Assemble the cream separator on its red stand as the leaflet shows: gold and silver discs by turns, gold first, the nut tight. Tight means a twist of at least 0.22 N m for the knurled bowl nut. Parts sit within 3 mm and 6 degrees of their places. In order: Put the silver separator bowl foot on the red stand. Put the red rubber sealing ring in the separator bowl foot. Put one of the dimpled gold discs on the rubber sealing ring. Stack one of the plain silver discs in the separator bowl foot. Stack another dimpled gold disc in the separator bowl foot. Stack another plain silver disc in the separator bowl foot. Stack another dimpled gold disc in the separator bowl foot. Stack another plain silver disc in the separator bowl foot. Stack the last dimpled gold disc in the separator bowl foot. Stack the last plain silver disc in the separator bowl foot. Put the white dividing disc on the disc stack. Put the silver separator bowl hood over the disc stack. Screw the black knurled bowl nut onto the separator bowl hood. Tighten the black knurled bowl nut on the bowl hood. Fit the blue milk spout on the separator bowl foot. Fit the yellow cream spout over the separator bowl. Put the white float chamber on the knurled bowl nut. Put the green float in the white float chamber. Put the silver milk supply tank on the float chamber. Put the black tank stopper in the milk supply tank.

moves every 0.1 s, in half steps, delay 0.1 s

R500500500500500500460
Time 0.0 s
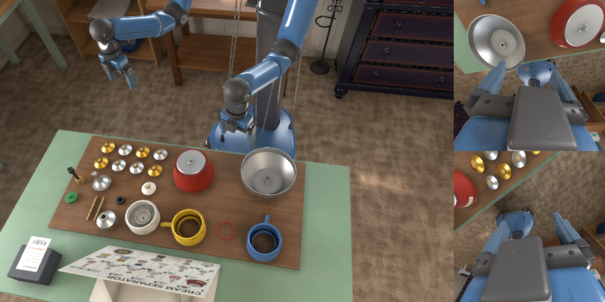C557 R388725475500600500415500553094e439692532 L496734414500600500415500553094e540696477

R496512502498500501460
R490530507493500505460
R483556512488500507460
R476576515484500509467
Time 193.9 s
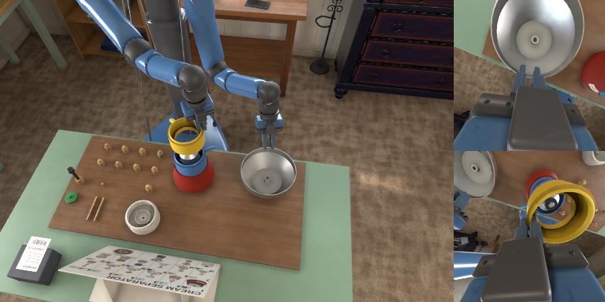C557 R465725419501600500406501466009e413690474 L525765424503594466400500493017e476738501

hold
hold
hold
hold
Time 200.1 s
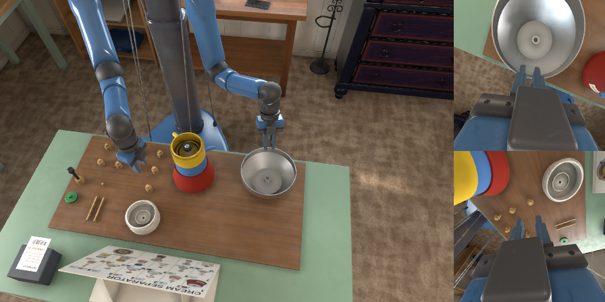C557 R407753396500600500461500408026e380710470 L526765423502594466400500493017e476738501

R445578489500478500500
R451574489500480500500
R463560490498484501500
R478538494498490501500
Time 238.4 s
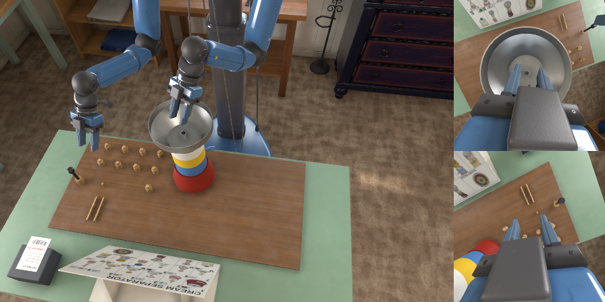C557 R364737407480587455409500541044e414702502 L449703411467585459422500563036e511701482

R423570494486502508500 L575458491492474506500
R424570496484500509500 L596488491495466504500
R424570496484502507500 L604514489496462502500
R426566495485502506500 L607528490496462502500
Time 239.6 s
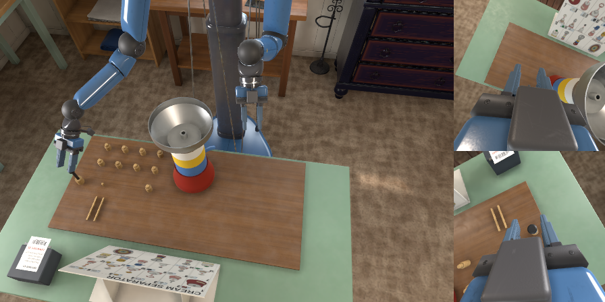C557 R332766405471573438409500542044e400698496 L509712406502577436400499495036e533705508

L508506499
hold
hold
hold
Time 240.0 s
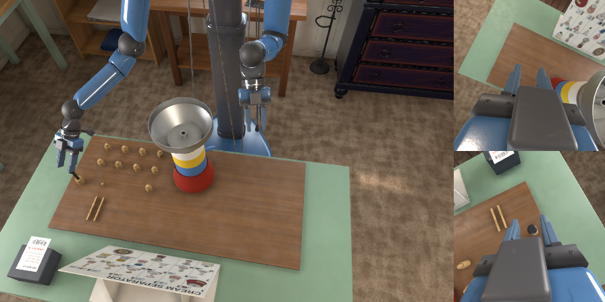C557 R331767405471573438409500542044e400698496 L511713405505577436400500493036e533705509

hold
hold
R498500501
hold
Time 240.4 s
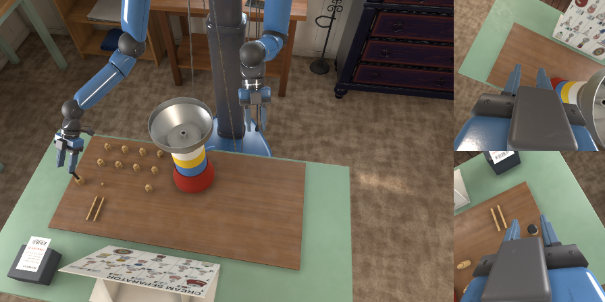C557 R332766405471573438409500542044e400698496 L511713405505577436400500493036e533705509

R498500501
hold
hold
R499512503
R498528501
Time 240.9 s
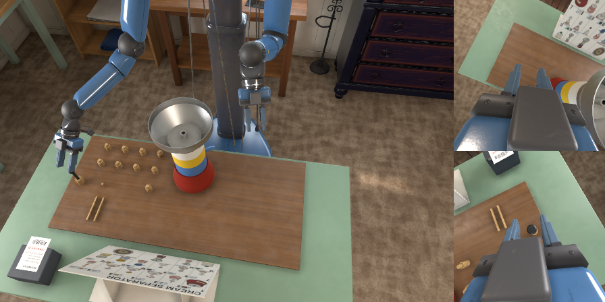C557 R331767405471573438409500542044e400698496 L511713405505577436400500493036e533705509

R498538501
R500540500
R500530500
R501516502
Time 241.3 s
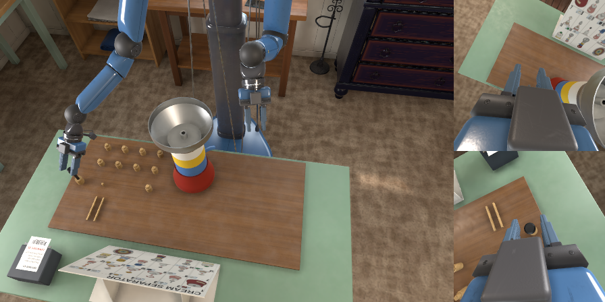C557 R331775405471573438409500542044e397696493 L511713405505577436400500493036e533705509

R501506502
hold
hold
hold
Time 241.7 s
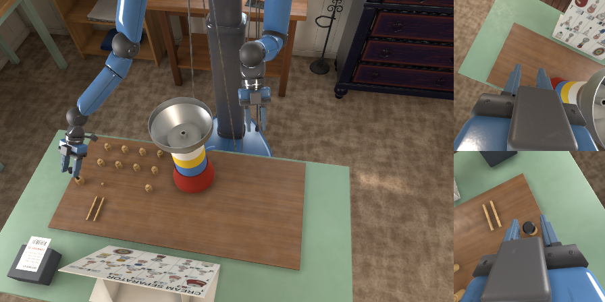C557 R331777405471573438409500542044e396695492 L511713405505577436400500493036e533705509

hold
hold
R499500498
hold
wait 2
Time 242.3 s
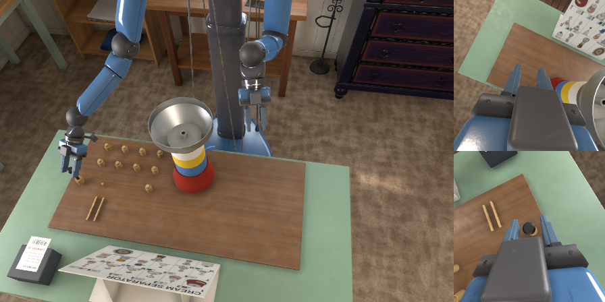C557 R331777405471573438409500542044e396695492 L511713405505577436400500493036e533705509

R500500500500500500460
R500500500500500500460
R500500500500500500460
hold
R501500502500500500468
hold
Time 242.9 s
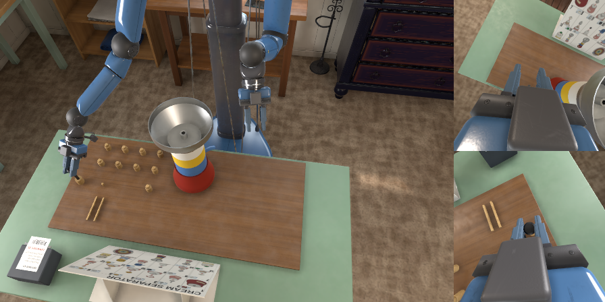C557 R331777405471573438409500542022e396695492 L511713405505577436400500493036e533705509

R500486500
R500464500
R500438500
R503414501
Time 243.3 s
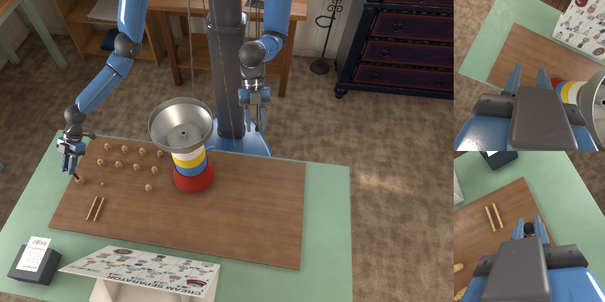C557 R331769405471573438409500543022e399697495 L511713405505577436400500493036e533705509

R516402502
R538406501500498500500
R555412500500496500500
R565418500500494500500
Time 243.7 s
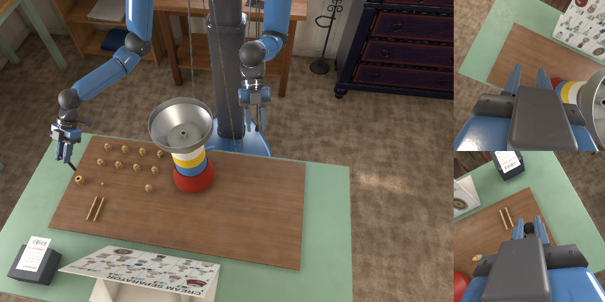C557 R336751405472573438409500542022e405700500 L511713405505577436400500493036e533705509

R571422502498494501500
R573422503498494501500
R572424501499494498500
R574424500499494498500
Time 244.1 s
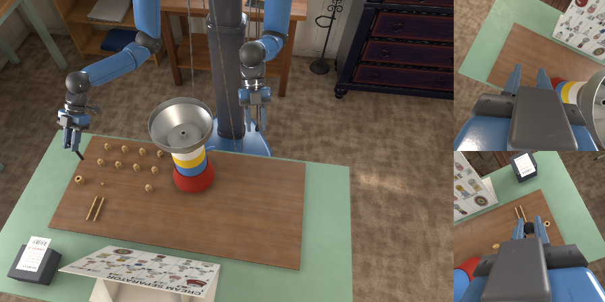C557 R352733406473573437408500538022e413703507 L511713405505577436400500493036e533705509

R575426502500494500500
R577428501500494500500
R577428501502494499500
R579428500502494499500
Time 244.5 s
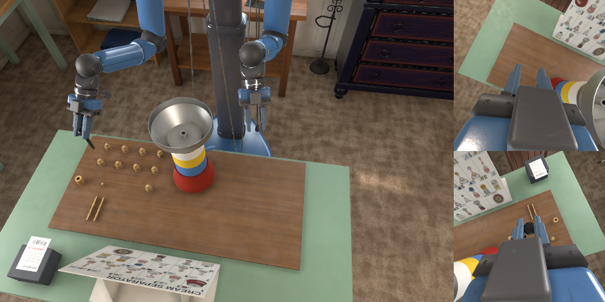C557 R368717407476573436406500535022e418704510 L511713405505577436400500493036e533705509

R581430500499494498500
R581432500499494498500
R583434501500494500500
R585436500500492500500
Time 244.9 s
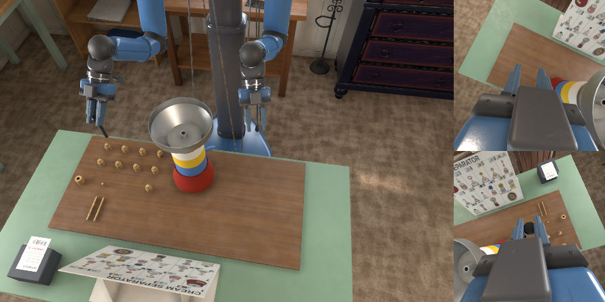C557 R386701408478573435405500532022e420704508 L511713405505577436400500493036e533705509

R588438501500492500500
R590440500500494500500
R594446500502494499500
R598456499501492497500
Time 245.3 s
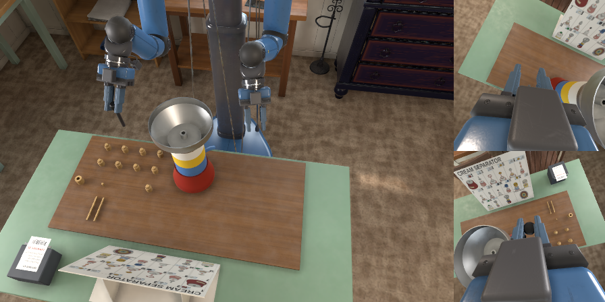C557 R405687409481573434404500528022e422703503 L511713405505577436400500493036e533705509

R600470500499492498500
R606488502500492500500
R604510503500492500500
R599532502500492500500
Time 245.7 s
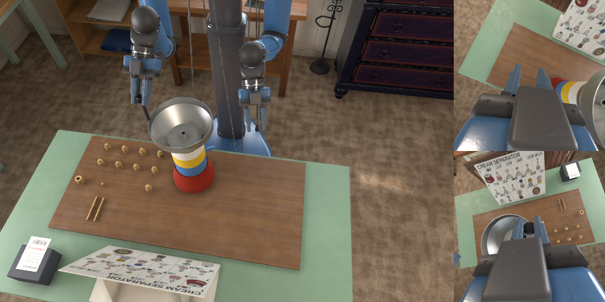C557 R428683409484573434403500523022e428702498 L511713405505577436400500493036e533705509

R587550504500492500500
R572560505
R554554503499496498500
R531536502
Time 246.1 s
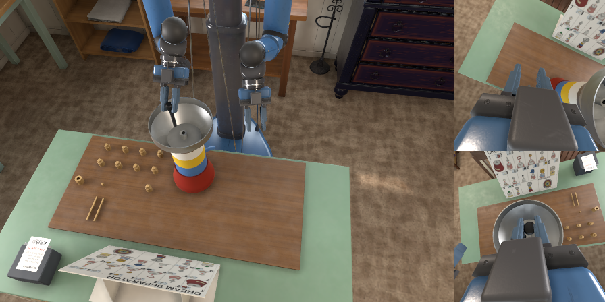C557 R446694410487573433402499519022e431703505 L511713405505577436400500493036e533705509

R516520502
R504508500502498499500
R500502500
hold
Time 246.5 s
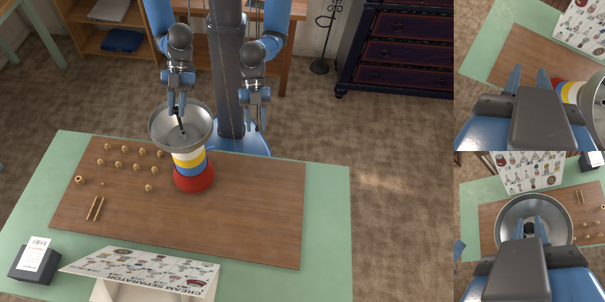C557 R449698410488573433402500517022e431704508 L511713405505577436400500493036e533705509

hold
R503508501
R504518500
R502524499
R500526500
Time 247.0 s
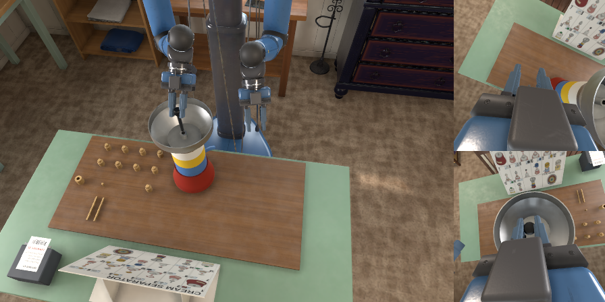C557 R449700410488573433402500517022e430704509 L511713405505577436400500493036e533705509

R500526500
R501524502
R501522502
R500518500
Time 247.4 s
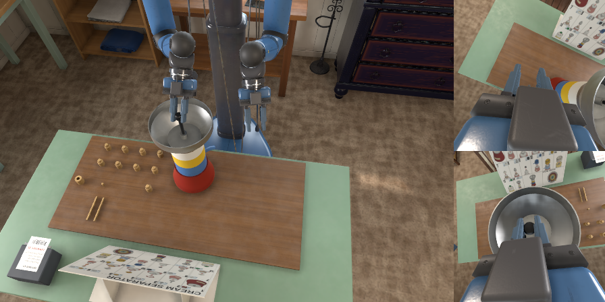C557 R449706410488573433402500517022e429705513 L511713405505577436400500493036e533705509

R500510500
hold
hold
R498498501500500500538
hold
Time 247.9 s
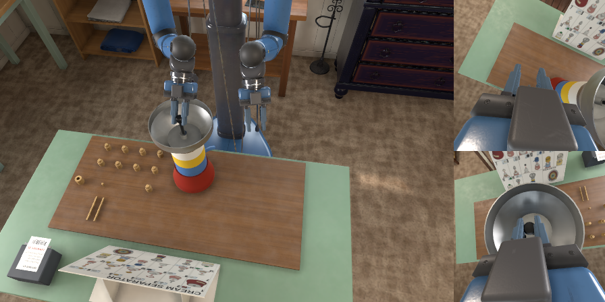C557 R449708410488573433402500517022e428705513 L511713405505577436400500493036e533705509

R500500500
hold
hold
hold
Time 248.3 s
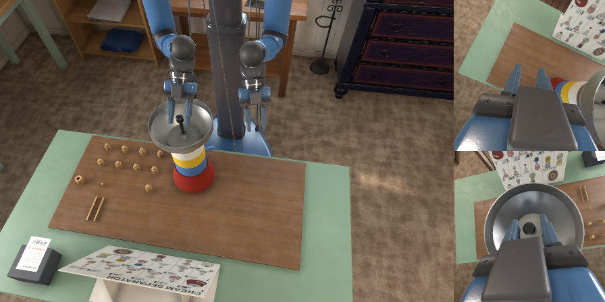C557 R449708410488573433402500517052e428705513 L511713405505577436400500493036e533705509

hold
hold
R500494500
R500474500
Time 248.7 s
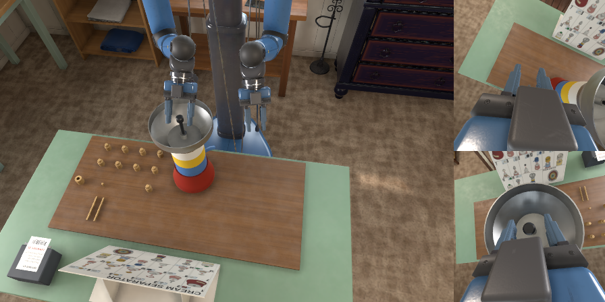C557 R449708410488573433402500517060e428705513 L511713405505577436400500493036e533705509

R498450501
R490424502500502500500
R476408504500504500500
R445422509500506500500
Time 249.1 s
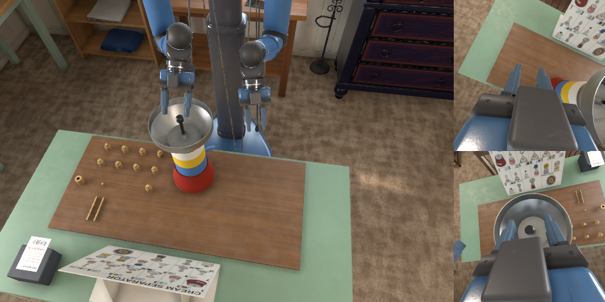C557 R447695410488573433402500518060e431704508 L511713405505577436400500493036e533705509

R417448515500510500500
R399478518500512500500
R391504521500512500500
R391520521501514502500
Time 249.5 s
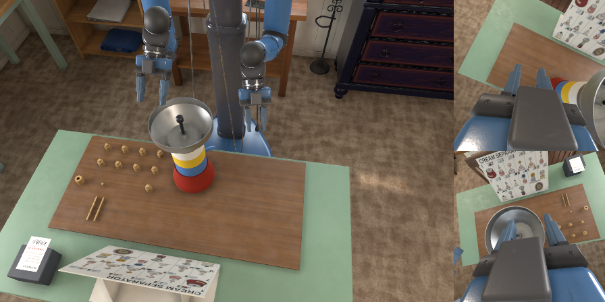C557 R429686414483573434403501525060e429703503 L511713405505577436400500493036e533705509

R395524520499514503500
R401530519498512501500
R413532516500510500500
R439526511501508502500
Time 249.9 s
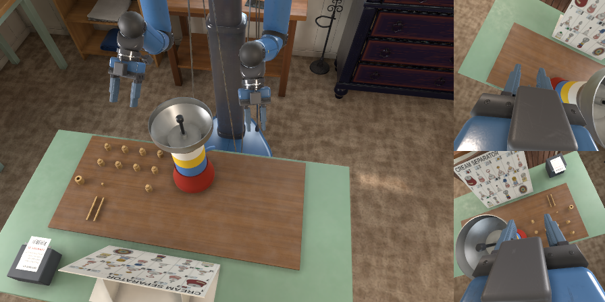C557 R406692418478573436406501534060e424705512 L511713405505577436400500493036e533705509

R466518506
R486508502
R496502502500502500500
hold
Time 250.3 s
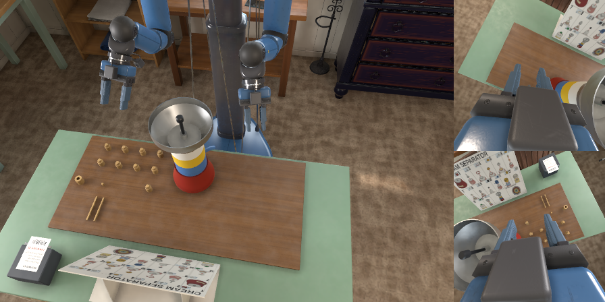C557 R399695419475573436407500536060e424705516 L511713405505577436400500493036e533705509

hold
hold
hold
hold
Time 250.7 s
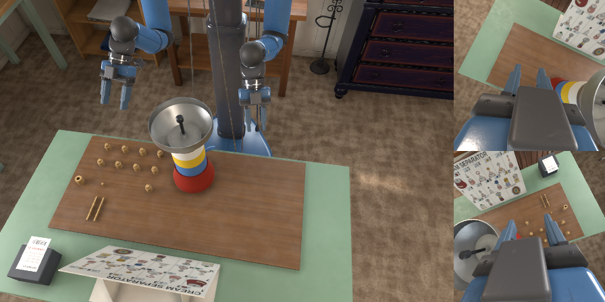C557 R399695419475573437407500537060e424705516 L511713405505577436400500493036e533705509

hold
hold
hold
hold
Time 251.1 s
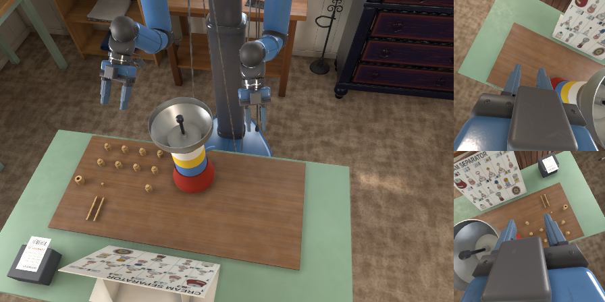C557 R399695419475573437407500537060e424705516 L511713405505577436400500493036e533705509

done
